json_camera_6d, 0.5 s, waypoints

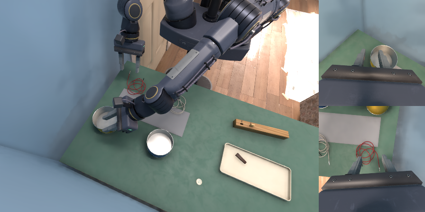R -128 -162 667, -13 75 65, -98 -20 4, 56. L -186 62 546, -83 36 43, -15 -88 45, 36. Camera 626, 6 -46 -89
{"right": {"position": [-0.128, -0.162, 0.667], "rotation": [-0.159, 0.627, -0.762, -0.979, -0.199, 0.040], "gripper": 0.056}, "left": {"position": [-0.186, 0.062, 0.546], "rotation": [-0.538, -0.306, -0.786, -0.154, -0.881, 0.448], "gripper": 0.036}}

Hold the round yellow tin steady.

{"right": {"position": [-0.132, -0.139, 0.692], "rotation": [-0.160, 0.628, -0.762, -0.979, -0.200, 0.041], "gripper": 0.056}, "left": {"position": [-0.192, 0.070, 0.560], "rotation": [-0.538, -0.306, -0.786, -0.154, -0.881, 0.448], "gripper": 0.036}}
